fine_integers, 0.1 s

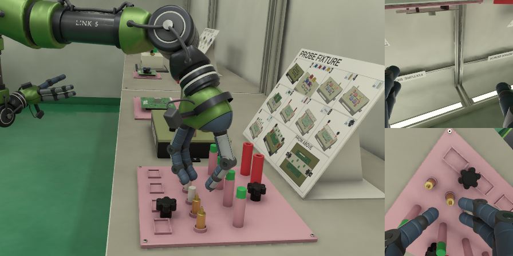R 474 -393 71, -1 1 -100, -71 71 1, 26, tips 0 -23 145, 12 21 146, -12 21 147. L 148 365 80, 91 27 31, -32 94 14, 126, tips 0 75 145, 12 -74 147, -12 -74 147. Base. Camera 355 -961 325, 17 94 -28, 99 -16 6
47405,-39267,7133,11997,-28970,-213,2643,0,-2260,14510,1151,2095,14627,-1152,2093,14657,14765,36467,7951,-936,12652,3736,12610,0,7513,14546,1152,-7404,14656,-1152,-7404,14655,0,0,0

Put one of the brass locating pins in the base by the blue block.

47455,-39182,5785,12000,-28966,-211,1906,0,-1860,14510,1152,1695,14627,-1152,1693,14657,14766,36471,7950,-936,12653,3736,12610,0,7519,14543,1152,-7410,14652,-1151,-7410,14652,4,-2,1
